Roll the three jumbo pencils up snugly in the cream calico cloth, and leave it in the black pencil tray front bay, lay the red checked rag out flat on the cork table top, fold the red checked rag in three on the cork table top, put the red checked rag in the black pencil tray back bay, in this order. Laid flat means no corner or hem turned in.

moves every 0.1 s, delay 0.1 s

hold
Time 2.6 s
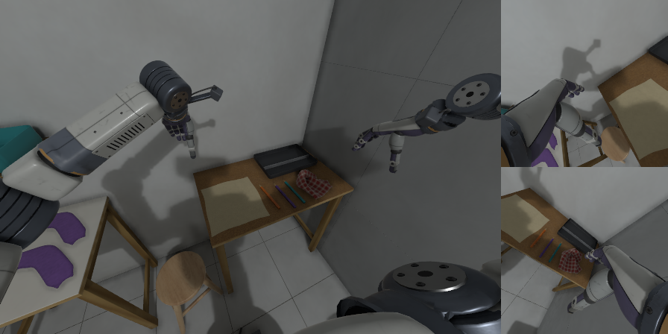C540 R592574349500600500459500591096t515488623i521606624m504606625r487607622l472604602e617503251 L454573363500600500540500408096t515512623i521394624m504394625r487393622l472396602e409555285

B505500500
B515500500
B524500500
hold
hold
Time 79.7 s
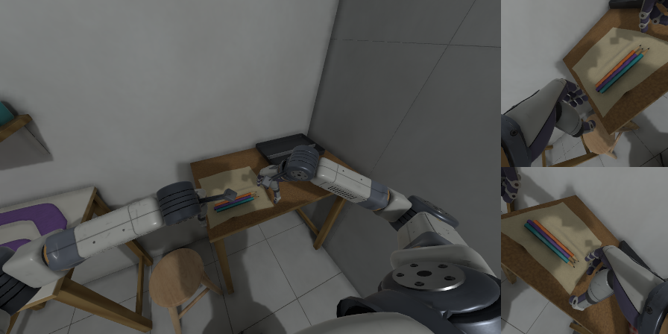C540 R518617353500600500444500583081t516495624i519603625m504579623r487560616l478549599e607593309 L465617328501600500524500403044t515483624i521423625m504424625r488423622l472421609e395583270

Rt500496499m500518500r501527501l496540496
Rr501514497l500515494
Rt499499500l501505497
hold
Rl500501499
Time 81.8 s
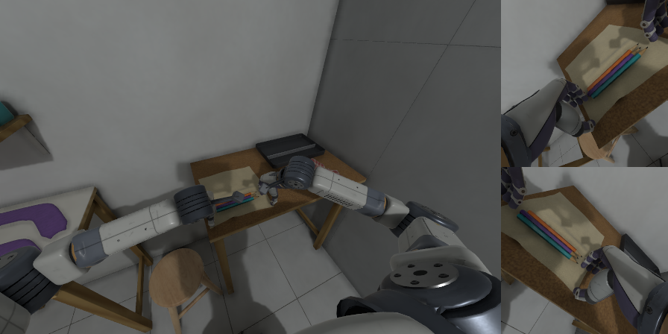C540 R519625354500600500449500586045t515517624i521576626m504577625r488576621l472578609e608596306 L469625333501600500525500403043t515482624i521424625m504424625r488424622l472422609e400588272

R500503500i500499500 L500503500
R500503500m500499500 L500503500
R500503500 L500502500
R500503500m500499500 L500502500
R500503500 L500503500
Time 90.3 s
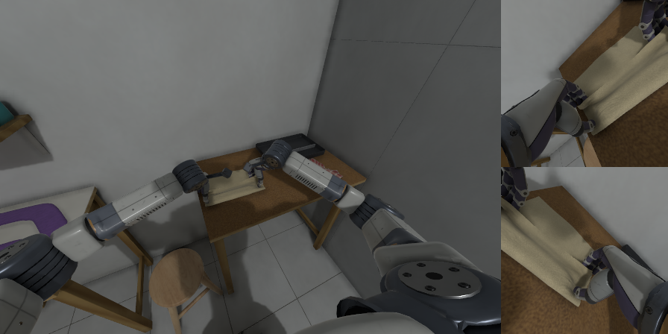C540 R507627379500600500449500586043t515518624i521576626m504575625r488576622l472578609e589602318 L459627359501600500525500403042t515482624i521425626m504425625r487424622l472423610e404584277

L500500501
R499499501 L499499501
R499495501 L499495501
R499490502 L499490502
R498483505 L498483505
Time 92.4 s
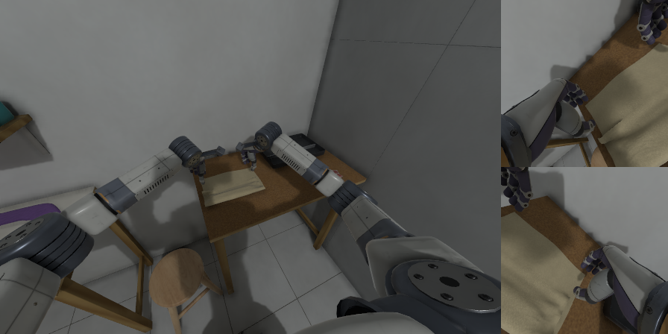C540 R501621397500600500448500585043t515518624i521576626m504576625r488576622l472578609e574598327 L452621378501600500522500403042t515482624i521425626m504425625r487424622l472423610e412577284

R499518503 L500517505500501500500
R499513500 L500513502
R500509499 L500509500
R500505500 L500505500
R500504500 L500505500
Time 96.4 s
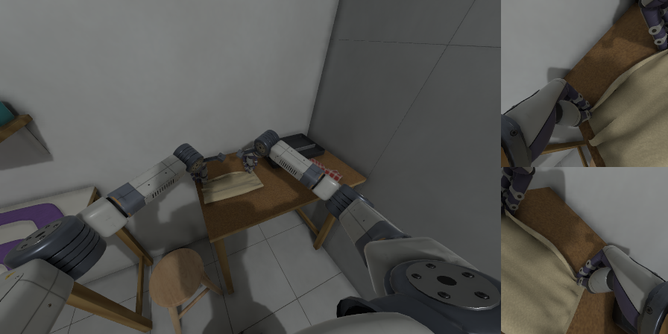C540 R500628399500600499447501585000t515538625i522549625m504548626r488547621l472549609e573600326 L452628381501600499520499402000t514462625i521451625m503453625r487453622l472451609e415581284

R501489498 L501489498
R501492498 L501491499
R501496500
R500499500
hold
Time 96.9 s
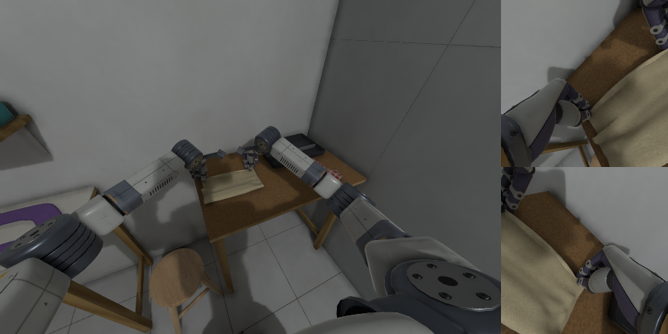C540 R500624398500600500447500585000t515538625i522549625m504548626r488547621l472549609e574599326 L452624380501600500520500402000t514462625i521451625m503453625r487453622l472451609e414579284

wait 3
R501497498 L501497497
R502493495e506495501 L502493494
R504487490 L503487490
R506483485 L505483486
R507482481 L507482481e488493496
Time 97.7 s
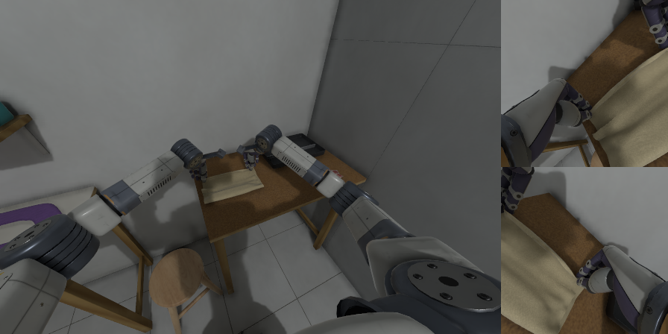C540 R501622396500600500447500585000t515538625i522549625m504548626r488547621l472549609e576597326 L453622378501600500520500402000t514462625i521451625m503453625r487453622l472451609e413579284

R508484479 L508483478e487493495
R509487477 L509487477e488494495
R510491476 L510491476
R510496475 L510496475
R510501474 L510500475
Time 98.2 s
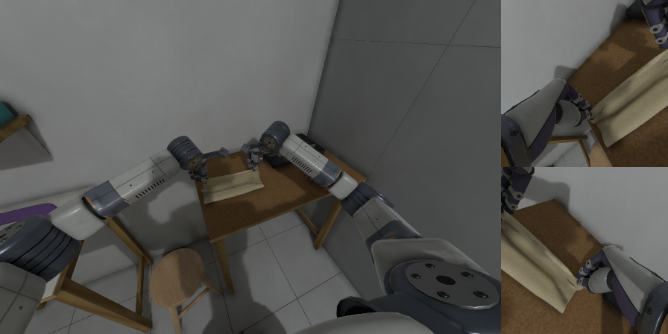C540 R505614385500600500447500585000t515538625i522549625m504548626r488547621l472549609e584596324 L457614367500600500520500402000t514462625i521451625m503453625r487453622l472451609e406576281

R510505474 L510506475
R510510475 L511510475
R509514477 L510514476
R508516479 L509516479
R507517483 L507518482
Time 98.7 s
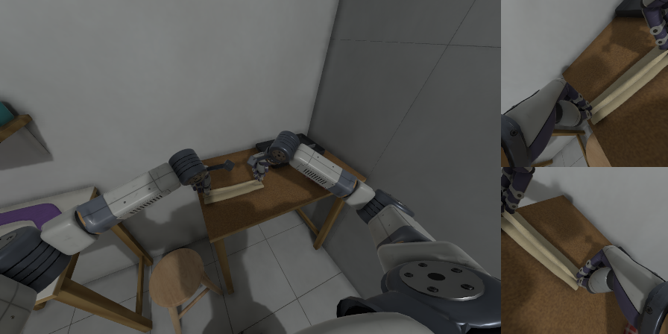C540 R510617372500600500447500585000t515538625i522549625m504548626r488547621l472549609e593598318 L463617355501600500521500402000t514462625i521451625m503453625r487453622l472451609e403580278

R506517486 L505517486
R505515490 L504515490
R503513493 L503513493
R502510496 L502510496
R501507497 L501507498e499500499
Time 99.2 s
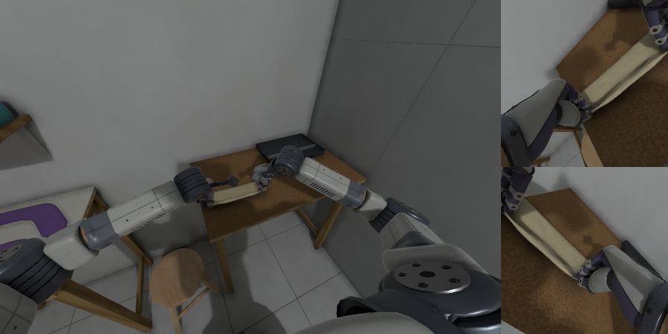C540 R513625366500600500447500585000t515538625i522549625m504548626r488547621l472549609e599600312 L465625348501600500521500402000t514462625i521451625m503453625r487453622l472451609e402586275

R500504499
L500501499
hold
L500500500
hold
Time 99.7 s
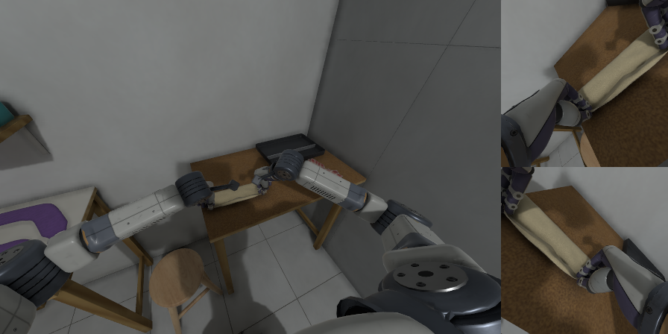C540 R513627365500600500447500585000t515538625i522549625m504548626r488547621l472549609e600600311 L466627347501600500520500402000t514462625i521451625m503453625r487453622l472451609e402586275

R501500499t502518493i498492497m500497498r500503501l499502500 Lt502482493i499507497m501502499r500498500l499498500
Rt501503497i499508501m499510500r500509501l498511502 L500500499t501497498i500490502m500489501r500492500l498489501
R501500497t500485499i499522501m500524500r498526502l499523501 L501500497t501515499i500478501m500477501r499475501l499477501
R501499496t500478499i500526500m500527500r499525500l501524500 L501500496t501522499i500473500m500473501r499475500l500476500
R502500496t500478501i500521499r501517499 L502500496t500522500i500480499m501484499r501483499
R502500496t500489500i500512498m500509499r501509498l501509499 L502500496t500511500i500489499m501490499r501490499l501491499
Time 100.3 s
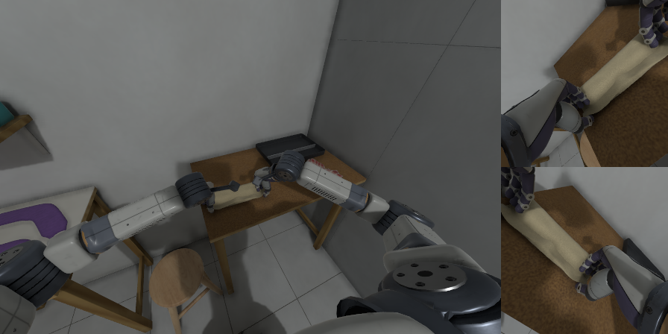C540 R514627364500600500447500585033t515523624i521570626m504572626r486572623l471573610e600600311 L466627346501600500520500402033t515477624i521430626m503429626r486429622l471427610e402586275

R502498495i500504499m500503500l501505499 L502498495l501495499
R502492494 L502493493
R502485492 L502485491500501500500
R500478491 L501477490500502500500
R494477493500502500500 L494475488500506500500
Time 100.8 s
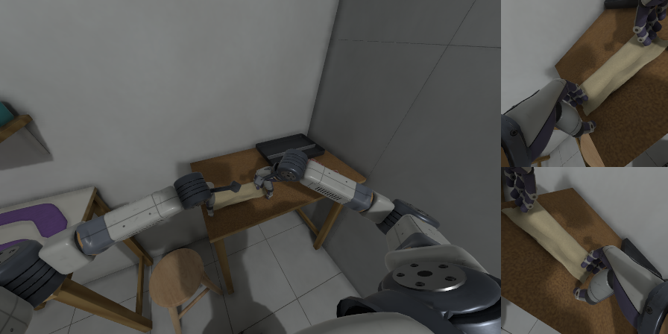C540 R515623361500600500447500585046t515516624i521577625m504577625r487577621l473579609e602599310 L467623343500600500520500402046t515484624i521423626m504423625r487422622l472421609e401585274

R483482496500504500500 L484479485500511500500
R474488499500506500500 L476485484500516500500
R469491501500507500500 L472487484500518500500e465488471
R468492502500507500500 L471487484500519500500
R468493502500507500500 L471487483500520500500
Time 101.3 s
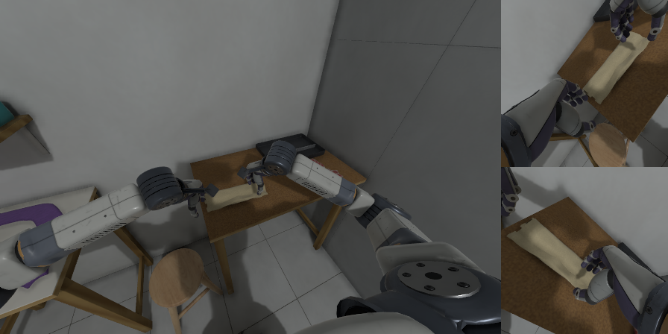C540 R505616359500600500455500589046t515516624i521577625m504577625r487578621l473580609e592601317 L457614335500600500496500400046t515484624i521423626m504423625r487422622l472421609e389580266

R472493502500506500500 L474489485500518499500
R477495501500505500500 L479491488500514499500
R486497501 L487494493500508500500
R494499500 L495497497500504500500
hold
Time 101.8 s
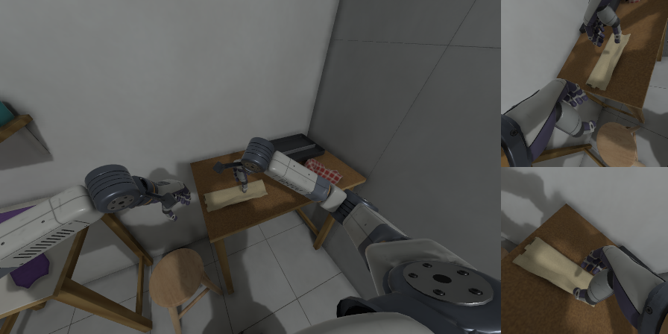C540 R493613360500600500463500593046t515516624i521577625m504577625r487578621l473580609e576603323 L447609329500600500472501404046t515484624i521423626m504423625r487422622l472421609e378576252

L500500500
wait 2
Rt500497501i499504501m500496498r500499500
Rt500489502i497514502m501480487r501487496l501494500
Rt500479500i495520500m501472471r502467477l504475492
Rt500477498i495521498m502473458r502465457l507460471
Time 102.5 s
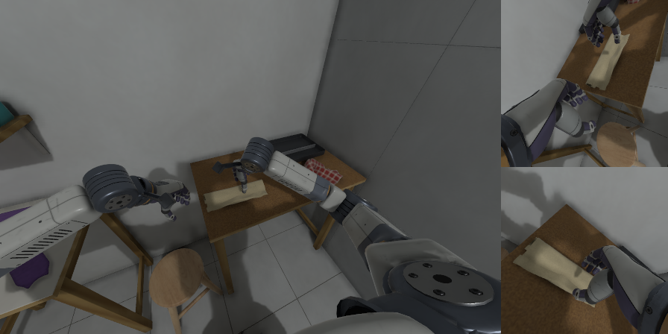C540 R493613360500600500462500593050t515512625i520583627m504570622r488574620l473578609e575603323 L447609329501600500472500404046t515484624i521423626m504423625r487422622l472421609e377576252

Rt501483497i498515497m501487465r504479454l505469456
Rt500491498i498508498m501496480r501495469l503488463
Rm501499492l500499480
Rr500501496
R500500501t500510501i499495501r500500499l501500497
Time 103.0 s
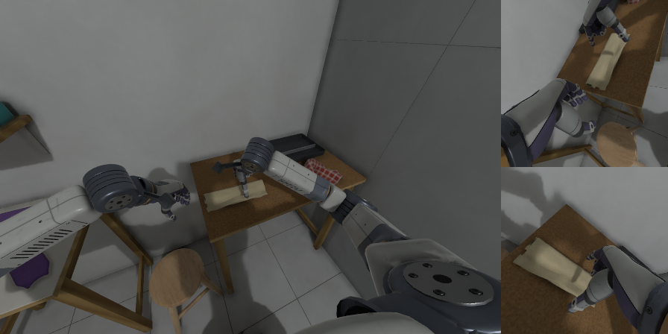C540 R493613360500600500462500593072t515488623i515605624m506544576r490540568l478539563e575603323 L447609329501600500472500404046t515484624i521423626m504423625r487422622l472421609e377576252

R499501501500501500500t500512501i500489501r500500499
R498503502t500513500i500487501
R495505502t500510496i500487494
R494507503t500511490i500488488
R493508504t500505493i500495492
